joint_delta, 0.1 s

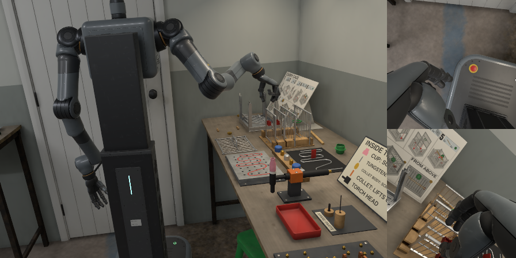R joints -36 30 34 116 15 -81 63, 220 -659 1042, -1 6 -100, 9 -99 -6, 30, tips 17 24 123, 26 70 125, 6 70 125, -13 41 66. L joints -30 8 -17 63 26 -35 40, 70 200 611, -40 -65 -65, -47 -47 75, 96, tips 17 13 122, 29 -106 123, 6 -107 125, -18 -107 121. Torso joints 851. Base. Camera -1341 -319 1440, 95 3 -32, 1 -100 -7

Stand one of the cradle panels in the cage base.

R448454511518480564479501t500500501i500501500m500501500r500500500 L500500500500499499501500m500500500 B500500500
